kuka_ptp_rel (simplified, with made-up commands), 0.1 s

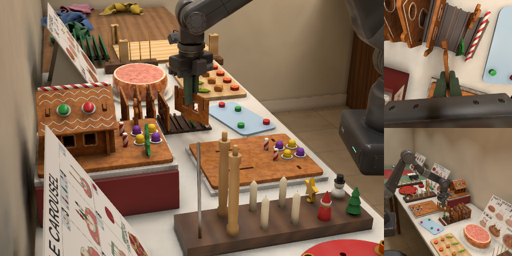R joints -9 43 79 0 58 59, 603 17 112, 1 0 -100, -77 -64 0, 6. Torso joints 435. Base. Camera 562 1266 580, 3 -91 -40, -100 -3 0

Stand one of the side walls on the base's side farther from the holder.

PTP_REL {A1 -2.58, A2 -1.10, A3 1.55, A4 0.01, A5 -0.13, A6 -4.09}
GRIP(6.9)
